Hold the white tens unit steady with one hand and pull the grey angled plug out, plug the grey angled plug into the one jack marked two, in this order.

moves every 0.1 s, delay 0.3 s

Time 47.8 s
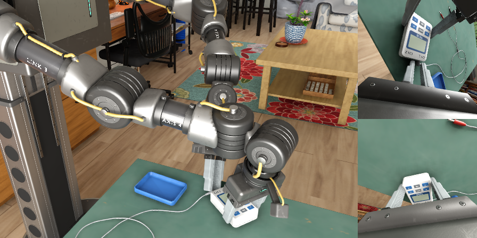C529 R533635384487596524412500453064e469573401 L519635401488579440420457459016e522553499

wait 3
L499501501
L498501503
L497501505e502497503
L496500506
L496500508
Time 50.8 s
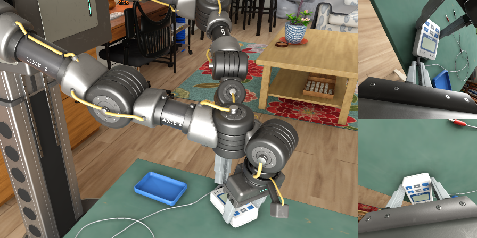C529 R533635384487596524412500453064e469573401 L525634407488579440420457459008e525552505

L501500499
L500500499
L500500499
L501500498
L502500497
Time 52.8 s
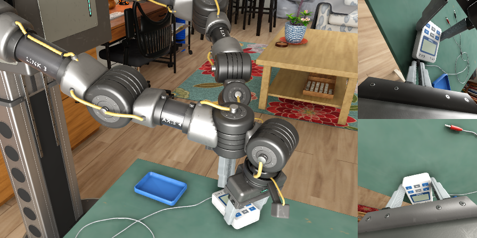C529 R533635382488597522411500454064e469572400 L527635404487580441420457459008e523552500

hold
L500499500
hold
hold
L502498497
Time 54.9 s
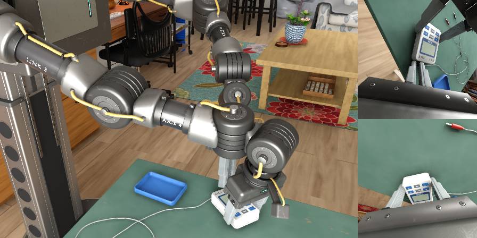C529 R533635383487596523411500454064e469573400 L527635404488580441420457459008e523551501

L499500502
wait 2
L500500500
R500500499500500500521 L500500500500500501510
L500500499500500501509
L500500500500500500500
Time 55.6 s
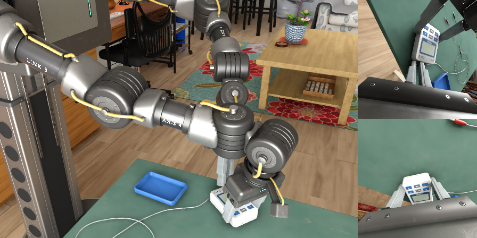C529 R533635384487596524412500453064e469573401 L526635405488579440420457459008e524552502

L500500500
hold
R500500501
hold
hold
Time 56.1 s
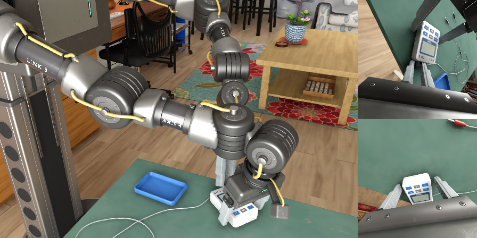C529 R533636383487596524412500453085e469573401 L526635405488579440420456459017e524552502

Re496506498
hold
Re496504494
hold
Re498497491
Re500493489
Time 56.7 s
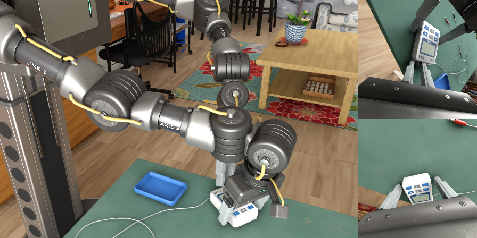C529 R533636384487596524412499453085e468574400 L526635405488579440420456459017e524552502

R500499499e501490488
Re502486488
Re503481486
R500497499500500499525e504480486 L500499501
R501490498e503484490 L500496503
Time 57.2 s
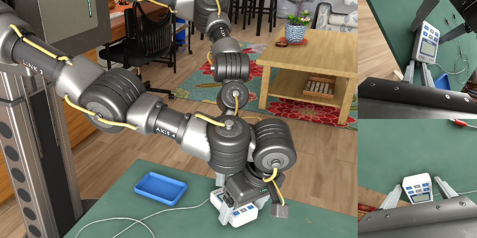C529 R533636384487596524412499453085e468572396 L526635405488579440420456459017e524552502

R502480496e502489494 L501491506
R502469496 L502487510
R502461496 L503482513
R502454497e505477494 L503477516e511481518
R501453498e506468491 L503473517e512477520
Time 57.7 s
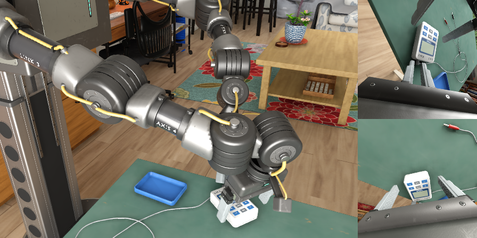C529 R533628382487596524412500453110e470563390 L527632407488579440420456459017e526550505

R500459499e505470491 L503469516e510476520
R499471501 L502466514e508476519
R499486501 L502463514e507475519
L503463512e507474515
R499500500 L502467510e504476513
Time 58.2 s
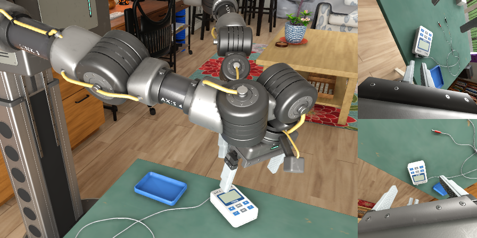C529 R534607381488596523412500453110e472551386 L528617415488579440420456458017e531538515

L501476506
L500488503
hold
hold
hold
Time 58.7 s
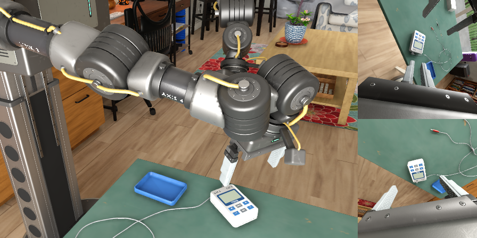C529 R534606381487596524412500453110e472550386 L529602420488579440420456459017e533528521

hold
hold
hold
hold
hold
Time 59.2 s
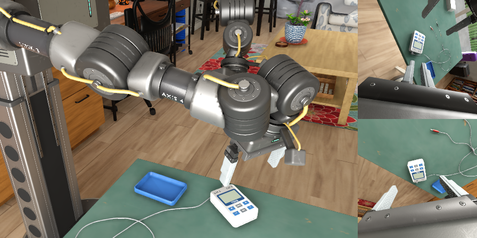C529 R534606381487596524412500453110e472550386 L529602420488579440420456459017e533528521

R500500500
hold
hold
hold
hold
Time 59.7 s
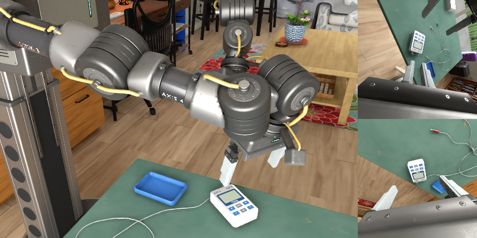C529 R534606381487596524412500453110e472550386 L529602420488579440420456459017e533528521

done
